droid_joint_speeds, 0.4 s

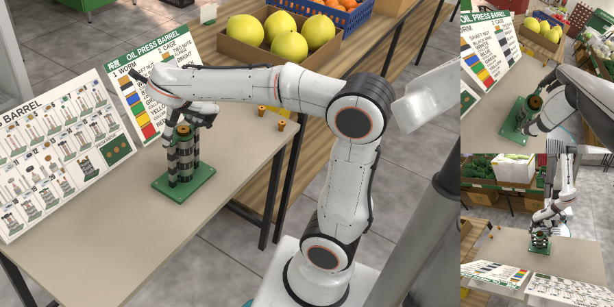R joints 3 -2 110 -65 84 91, 536 -169 207, 20 -4 -98, -19 -98 0, 84, tips 22 -4 177, 21 138 179, 9 64 89, -15 60 79, -31 59 72. Torso joints 406. Base. Camera 73 635 959, 27 -69 -67, -91 -41 6

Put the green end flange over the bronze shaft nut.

[0.00, 0.01, 0.02, 0.00, -0.03, 0.04, 0.39, -0.002, -0.062, -0.004, -0.001, 0.047, -0.008, 0.000, 0.000, 0.000, 0.000, 0.000, 0.000, 0.000, 0.000, 0.000, 0.000, 0.000, 0.000, 0.000]
